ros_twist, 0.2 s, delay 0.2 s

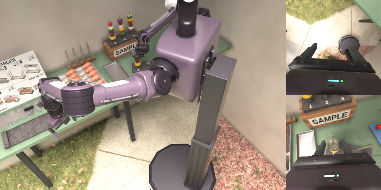R 539 -335 145, 55 -44 -71, -62 -78 0, 53. L 452 430 293, 0 0 -100, 0 -100 0, 110. Base. Camera -237 761 1245, 37 -54 -76, -86 -50 -7

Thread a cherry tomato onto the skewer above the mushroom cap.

right_twist: {linear: {x: -0.063, y: 0.045, z: 0.021}, angular: {x: 0.00, y: 0.00, z: 0.00}}
right_gripper: {position: 0.053}
left_twist: {linear: {x: 0.000, y: 0.000, z: 0.000}, angular: {x: 0.00, y: 0.00, z: 0.00}}
left_gripper: {position: 0.110}
cmd_vel: {linear: {x: 0.000, y: 0.000}, angular: {z: 0.00}}
